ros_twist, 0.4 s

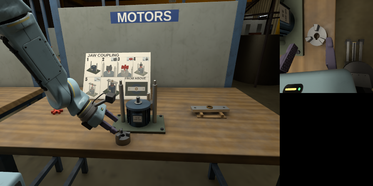R 453 313 72, 70 12 -71, 16 -99 -1, 67. Base. Camera 582 -136 364, -8 94 -34, 100 7 -2

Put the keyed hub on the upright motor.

twist: {linear: {x: 0.055, y: 0.010, z: -0.093}, angular: {x: -0.02, y: -0.01, z: 0.04}}
gripper: {position: 0.062}
cmd_vel: {linear: {x: 0.000, y: 0.000}, angular: {z: 0.000}}
